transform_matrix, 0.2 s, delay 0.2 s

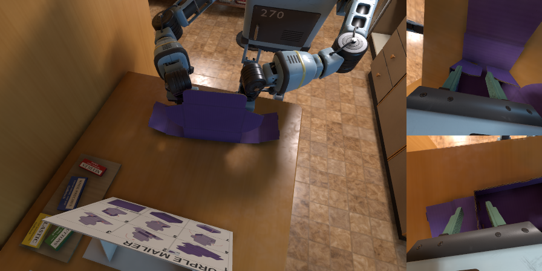R 504 -317 846, -40 -6 -92, -15 99 0, 52. L 488 -84 839, -16 -3 -99, 98 12 -16, 55. Base. Camera 1112 -96 1544, -55 -13 -82, -25 97 1
right matrix: -0.907 -0.145 -0.396 0.504 -0.135 0.989 -0.055 -0.317 0.400 0.003 -0.917 0.846; gripper: 0.052
left matrix: -0.123 0.980 -0.157 0.488 0.992 0.120 -0.029 -0.084 -0.009 -0.159 -0.987 0.839; gripper: 0.055
base: 0.000 0.000 0.000

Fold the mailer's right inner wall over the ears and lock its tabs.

right matrix: -0.968 -0.133 -0.213 0.532 -0.139 0.990 0.014 -0.401 0.209 0.043 -0.977 0.860
left matrix: -0.123 0.981 -0.152 0.488 0.992 0.121 -0.022 -0.083 -0.003 -0.154 -0.988 0.831; gripper: 0.056
